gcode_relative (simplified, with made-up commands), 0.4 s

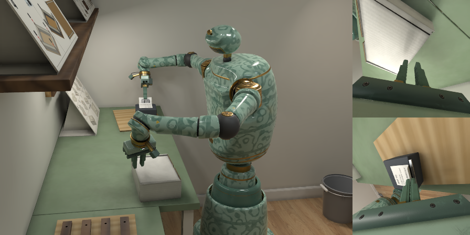R 395 -537 121, 6 50 -87, -10 -86 -50, 0. L 559 337 122, 1 -40 -92, 96 25 -10, 19. Base. Camera 728 1623 766, -22 -92 -33, -97 23 2

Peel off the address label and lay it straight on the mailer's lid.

T1 G91 G1 X0.0 Y-0.4 Z1.3
